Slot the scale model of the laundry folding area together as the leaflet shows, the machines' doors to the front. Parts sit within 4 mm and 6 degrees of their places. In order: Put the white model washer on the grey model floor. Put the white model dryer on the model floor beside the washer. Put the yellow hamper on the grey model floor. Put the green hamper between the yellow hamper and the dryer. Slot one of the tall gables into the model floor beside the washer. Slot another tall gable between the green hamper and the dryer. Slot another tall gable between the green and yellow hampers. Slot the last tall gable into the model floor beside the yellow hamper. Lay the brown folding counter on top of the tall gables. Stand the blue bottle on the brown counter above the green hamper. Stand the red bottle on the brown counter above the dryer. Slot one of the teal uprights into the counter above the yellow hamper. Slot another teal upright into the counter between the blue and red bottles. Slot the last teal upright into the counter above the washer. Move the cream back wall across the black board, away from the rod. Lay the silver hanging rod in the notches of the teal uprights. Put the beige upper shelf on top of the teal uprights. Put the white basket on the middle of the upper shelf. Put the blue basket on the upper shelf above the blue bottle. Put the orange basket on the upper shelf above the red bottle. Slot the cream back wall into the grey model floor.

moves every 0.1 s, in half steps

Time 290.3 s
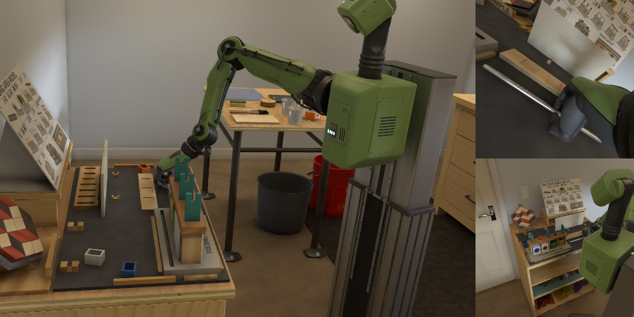C520 R456671641495600498403495477000t517535606i518557608m506543574r490540566e501562683

Rt500499500i500499499
Rt501504498i501495497m500500498r500500498
Rt501509495i502492494m500500497r500500497
Rt501510495i502491495m500500497r500500497
Rt501511495i502490495m500500497r500500497
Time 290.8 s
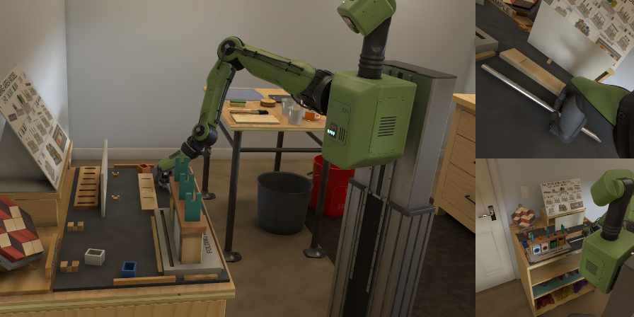C520 R456671641495600498403495477000t518536605i519555607m506543571r490540564e501562683

Rm500500497r500500497
Rm500500497r500500497
Ri499490494m500500497r500500497
hold
R501496498t501510495m500500497r500501497e498494496
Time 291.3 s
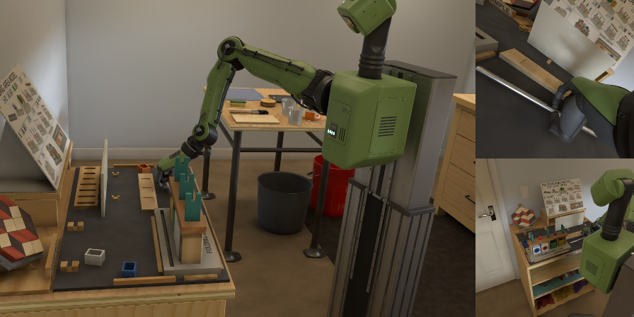C520 R456671641495600498403495478000t518537605i523555607m506543567r490540559e501562683

R501482498e497482497
R498464499e500466500
R500452500t503510494m500501498r500501499e503456503
R502454501e500454500
R502468501e498466499
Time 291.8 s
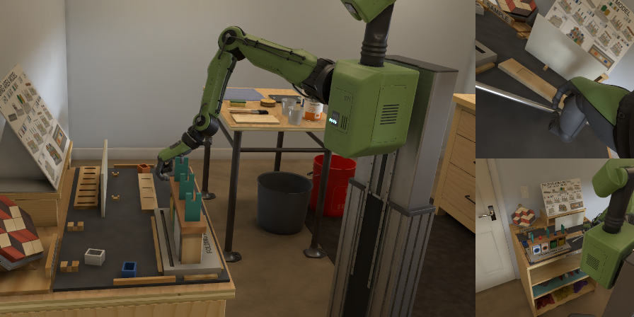C520 R456662641495600499403495477000t517537606i523554607m506544563r490542556e501554683

R500486500
hold
hold
hold
Rt503511494i498490494m500501500r500498502
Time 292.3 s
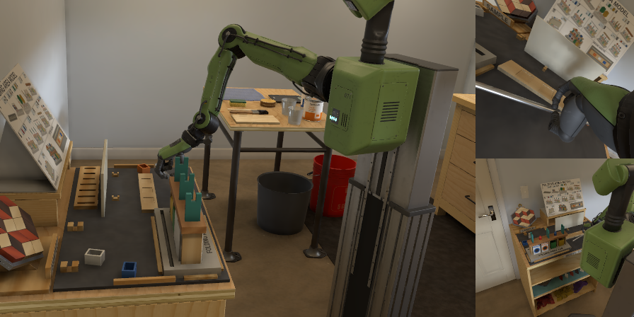C520 R456661641495600498403495477000t517537606i523554607m506544563r490542556e501552683

Rr500499503
Rr500499503
Rr500499502
Rr500498502
hold
Rr500498502
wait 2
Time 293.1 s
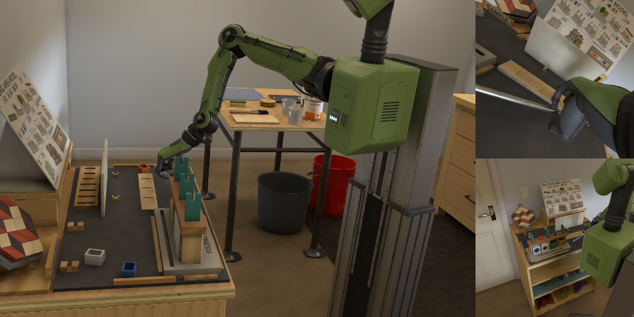C520 R456661641495600498403495477000t518537606i524554607m506545563r490538562e501552683

R500498500
R500488500e498488496
R500476500e497474495
R500462500e498460496
R501452498e502458504
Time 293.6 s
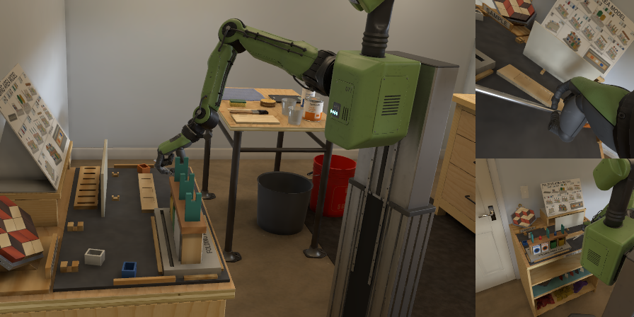C520 R456656641495600499403495477000t518537606i524554607m506545563r490538562e501548683

R501442498e507454511
R502442501e508456512
R502444501e507456508
R500446500e503454505
R500448500e500452500
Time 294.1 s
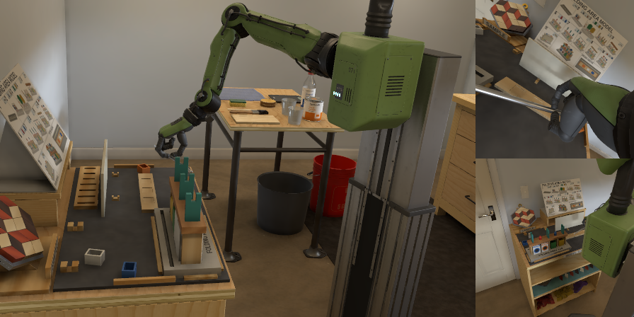C520 R456642641493600498403493477000t518537606i524554607m506545563r490538562e502536685

R500450500e498452499
R503448500e500452500
R503450500e498452499
R502448501e498452499
R500450500e498452499
